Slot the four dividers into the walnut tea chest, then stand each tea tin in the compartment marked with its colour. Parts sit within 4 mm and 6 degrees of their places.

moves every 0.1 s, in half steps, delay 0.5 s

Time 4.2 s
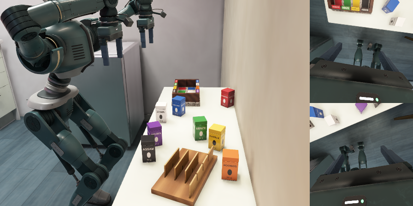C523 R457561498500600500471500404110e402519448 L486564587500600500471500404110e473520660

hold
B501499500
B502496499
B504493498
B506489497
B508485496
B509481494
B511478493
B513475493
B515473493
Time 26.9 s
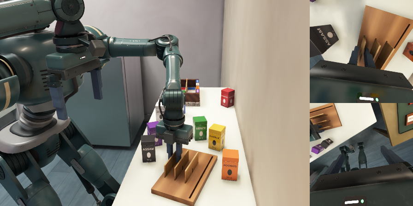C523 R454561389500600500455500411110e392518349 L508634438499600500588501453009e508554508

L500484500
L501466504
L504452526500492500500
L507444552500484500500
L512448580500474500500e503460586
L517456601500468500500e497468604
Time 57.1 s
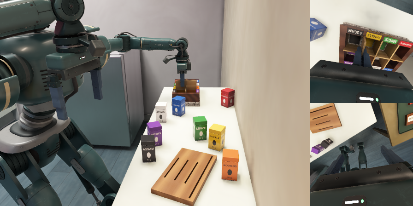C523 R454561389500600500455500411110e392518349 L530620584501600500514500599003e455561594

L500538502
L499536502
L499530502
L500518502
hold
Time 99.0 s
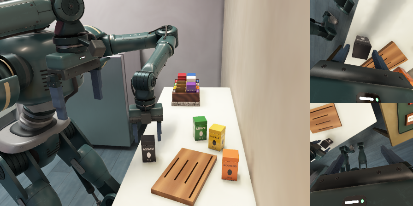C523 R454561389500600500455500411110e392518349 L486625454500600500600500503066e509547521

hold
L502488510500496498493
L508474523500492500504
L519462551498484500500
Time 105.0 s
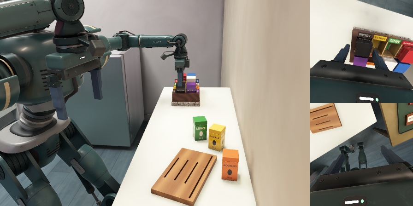C523 R454561389500600500455500411110e392518349 L527611572501600500528500596067e455559594

L515498393502564491500
L515498395504562491500
L516498393504562493500
L517498395504562493500e562470450
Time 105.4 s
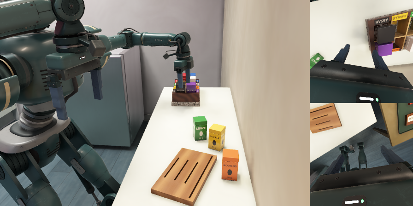C523 R454561389500600500455500411110e392518349 L530609553505600499563497577067e464554591

L515500395504564491500e562470443
L515498395506564490500e561474437
L515502393508562492500e559476432
L516502393508562490500e555476424
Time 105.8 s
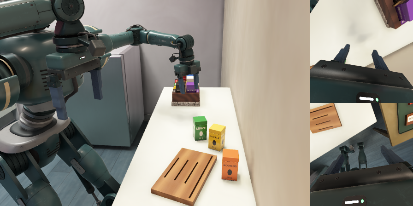C523 R454561389500600500455500411110e392518349 L534608526511599498594490533067e478550583

L515502395508562490500
L515500397508562490500
L515502395510562491500
L515504393512560491500
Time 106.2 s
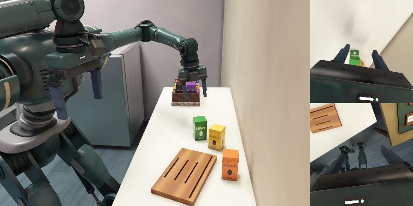C523 R454561389500600500455500411110e392518349 L537608506515599497598484491067e491543569

L513504394512562489500
L513504394512562489500
L515506395514562488500e517498403
L515508395514560488500e510498401
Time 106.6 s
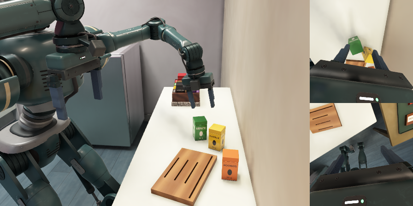C523 R454561389500600500455500411110e392518349 L542609481521598495578480441067e502540551

L515508395516560488500
L515508397516560488500
L514510400516558488500
L512514408516554490500
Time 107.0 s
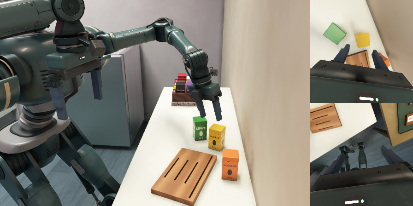C523 R454561389500600500455500411110e392518349 L545610457526596494542483411067e508540530

L508516434513540493500
L506516459507524494500
L506508482501510496500
hold
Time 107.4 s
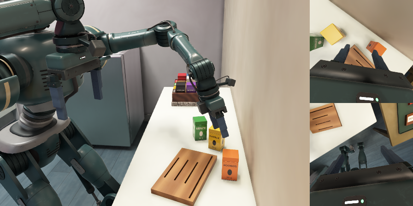C523 R454561389500600500455500411110e392518349 L548612435531595493497493400067e508542508

L500500502500500500500
hold
L500502500
L502510500500502500500
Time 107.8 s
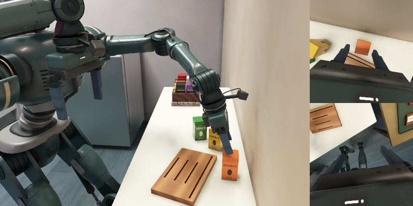C523 R454561389500600500455500411110e392518349 L550615424533594492477500403067e505546497

L504522499
L504534499
L502540500
L500536500
L500526500500500500475
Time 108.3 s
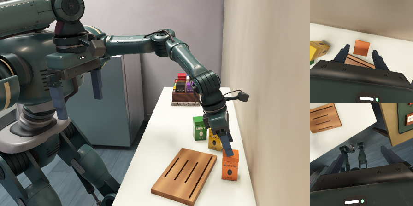C523 R454561389500600500455500411110e392518349 L550616424533594492476500403067e505547497

L500516500
L500508500
hold
hold
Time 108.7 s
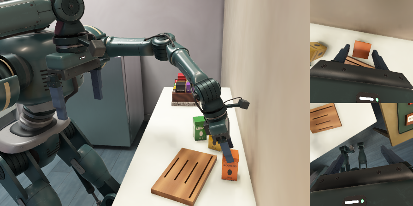C523 R454561389500600500455500411110e392518349 L551624424533594492475500403067e505551495

hold
L500500500500500500493
L500500500500500500504
hold
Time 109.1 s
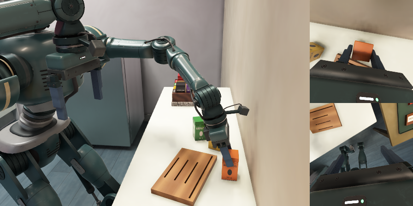C523 R454561389500600500455500411110e392518349 L551626424533594492475500403047e505552495

hold
L500484500
L501464504
L501436520499494502500
L498420542499488504500
L498418565499482504500
L496428583500476506500
L495440596498472507500
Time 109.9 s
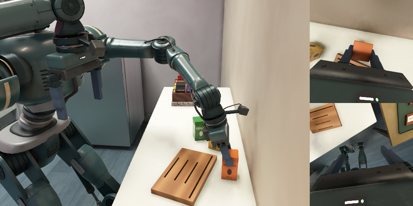C523 R454561389500600500455500411110e392518349 L551622425533594492475500403047e505550496

L497450604500470506500
L496460608500468506500e495468586
L495466611500466506500
L495472613501466506500
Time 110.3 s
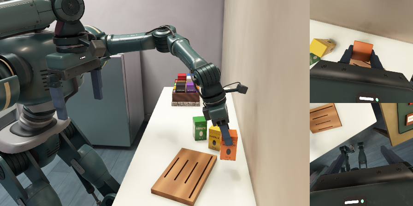C523 R454561389500600500455500411110e392518349 L550606438531595495488499401047e508540510

L496476614501466506500
L496478614501466506500
L496482614501466504500
L496484616501466504500
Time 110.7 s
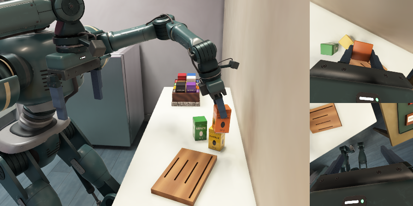C523 R454561389500600500455500411110e392518349 L549596461528596500512497401047e506533529

L496486616503466503500e466504577
L496490614503466503500e464506571
L496492614502466501500
L494494615504466501500
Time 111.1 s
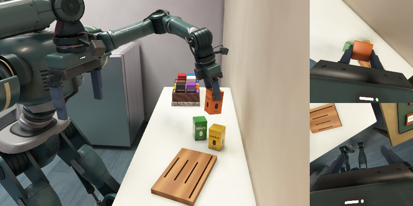C523 R454561389500600500455500411110e392518349 L547592485523597507536498407047e501533548

L496494614504466501500
L496496614504466501500
L496496614504466499500
L496498614504468499500
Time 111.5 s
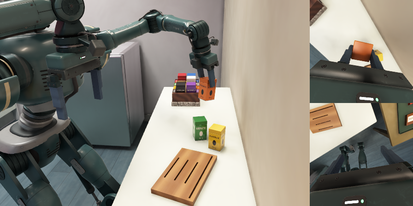C523 R454561389500600500455500411110e392518349 L546589507519597513556500417047e493535565

L494500617506468499500
L494504615506466499500
L495506613505466497500
L495508613507468496500
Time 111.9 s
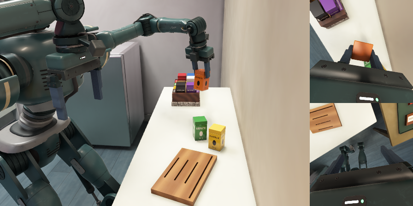C523 R454561389500600500455500411110e392518349 L544588535514597520577502437047e484541577

L494512615507468496500
L494518609507468496500
L496520598507472494500
L499522568505480497500
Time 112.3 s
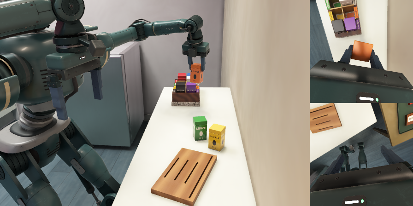C523 R454561389500600500455500411110e392518349 L543589560510596526591502458047e475548585

L500520539503488497500
L500512515
hold
L500500498
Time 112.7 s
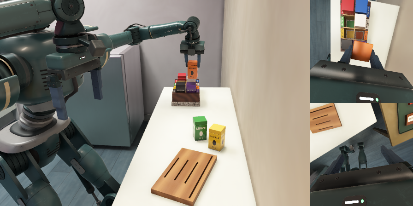C523 R454561389500600500455500411110e392518349 L542593584506594532598501480047e468553589

hold
hold
hold
hold
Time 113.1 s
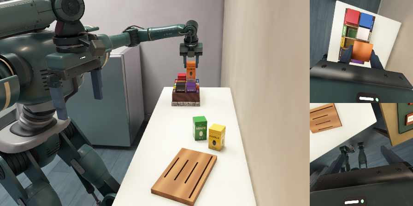C523 R454561389500600500455500411110e392518349 L541596589505594534599500486047e467554590

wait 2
L502514501500500502500
L503530503
L503544503
L500550502
L500554500
L500556500
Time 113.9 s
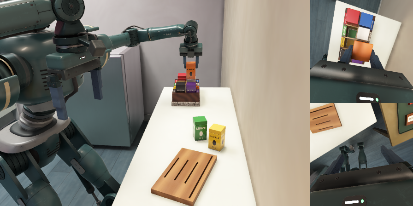C523 R454561389500600500455500411110e392518349 L541597589505594534599500486047e467554589

L500556500
L500550500
L500536500
L498522500
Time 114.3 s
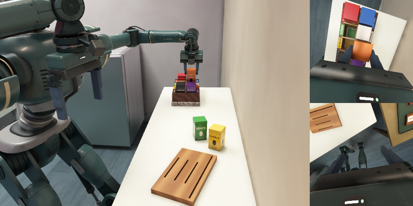C523 R454561389500600500455500411110e392518349 L542608590504594534599501486047e467554589

L500510500
hold
hold
hold
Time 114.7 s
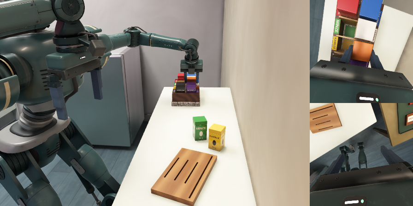C523 R454561389500600500455500411110e392518349 L542619590504594534599501486047e468554589

L498498500500500500514
hold
L500500498
hold
hold
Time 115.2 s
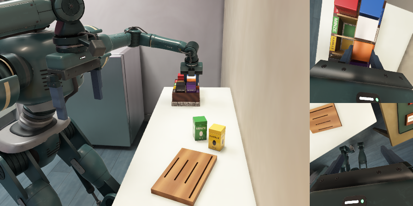C523 R454561389500600500455500411110e392518349 L542620590504594534599501486047e468554589

hold
L500482500
L500464500500500500506
L500454490
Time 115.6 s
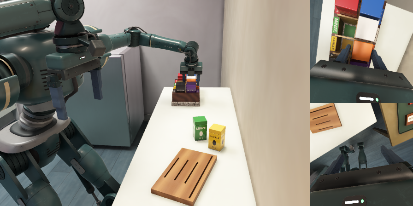C523 R454561389500600500455500411110e392518349 L542620590504594534599501486061e468554589

L502454475498502500500
L506466441497506503500
L505480406493510506500
L507488387491510506500
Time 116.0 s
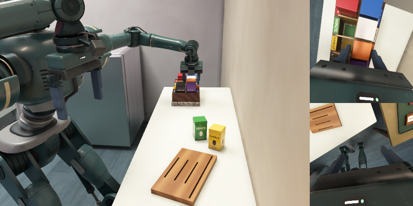C523 R454561389500600500455500411110e392518349 L542616590504594534599501486066e468554589

L505494381491512504500
L506498377491512504500e547474464
L507500379489512505500e549472459
L509500378489512505500e548470455
